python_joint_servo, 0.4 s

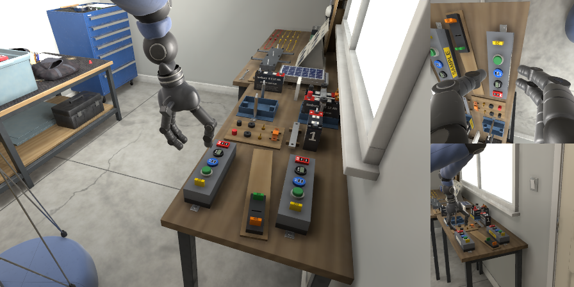R joints 0 114 -16 131 -61 -6 20, 498 -617 169, 17 -16 -97, -32 92 -21, 62, tips 0 -44 177, 15 40 178, -15 40 178. Torso joints 687. Base. Camera 60 -1063 585, 63 53 -56, 64 -77 0
arm.servo_j([-0.001, 1.982, -0.271, 2.283, -1.068, -0.098, 0.342])
arm.gripper.move(0.062)
arm.move_thumb(0.000, -0.044, 0.177)
arm.move_index(0.015, 0.040, 0.178)
arm.move_middle(-0.015, 0.040, 0.178)
torso.move(0.687)
base.move(0.000, 0.000, 0.000)

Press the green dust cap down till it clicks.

arm.servo_j([0.080, 2.051, -0.320, 2.492, -1.069, -0.430, 0.507])
arm.gripper.move(0.060)
arm.move_thumb(0.000, -0.042, 0.177)
arm.move_middle(-0.015, 0.041, 0.178)
base.move(0.000, 0.000, 0.001)
